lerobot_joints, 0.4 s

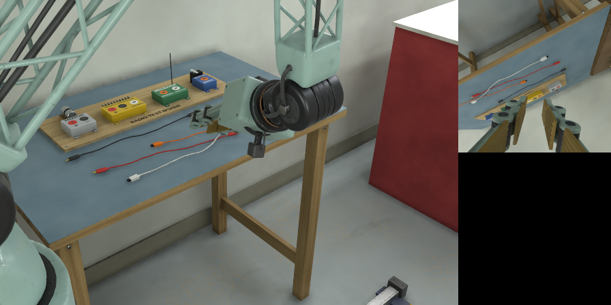R joints 14 38 137 77 60 38, 554 159 233, 6 85 -52, -82 34 47, 30. Torso joints 221. Camera -51 -632 783, 55 65 -53, 77 -64 0
{"j1.pos": 14.3, "j2.pos": 38.0, "j3.pos": 137.2, "j4.pos": 76.9, "j5.pos": 59.8, "j6.pos": 38.5, "grip.pos": 17, "t1.pos": 221.5}

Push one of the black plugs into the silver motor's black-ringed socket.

{"j1.pos": 4.1, "j2.pos": 44.0, "j3.pos": 132.1, "j4.pos": 71.8, "j5.pos": 64.6, "j6.pos": 33.3, "grip.pos": 17, "t1.pos": 221.5}
